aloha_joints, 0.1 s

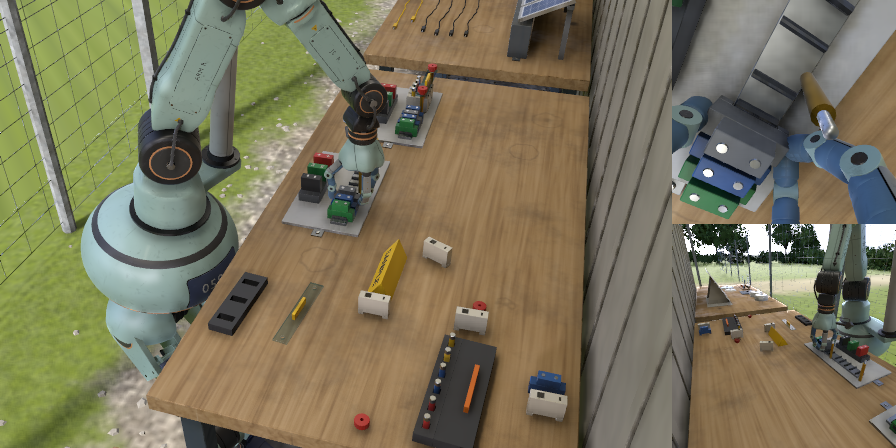R joints -47 13 127 -11 35 36, 230 274 35, -2 0 -100, 94 34 -1, 34, tips 0 -60 146, 5 5 145, -5 5 145. Torso joints 228. Base. Camera 926 -810 935, -46 65 -60, 82 57 0
[-0.824, 0.220, 2.214, -0.195, 0.610, 0.637, 0.24, 0.000, -0.060, 0.146, 0.005, 0.005, 0.145, -0.005, 0.005, 0.145, 0.228, 0.000, 0.000, 0.000]

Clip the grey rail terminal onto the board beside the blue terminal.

[-0.822, 0.238, 2.219, -0.202, 0.586, 0.642, 0.24, 0.000, -0.018, 0.138, -0.021, -0.019, 0.116, 0.021, -0.018, 0.116, 0.228, 0.000, 0.000, 0.000]
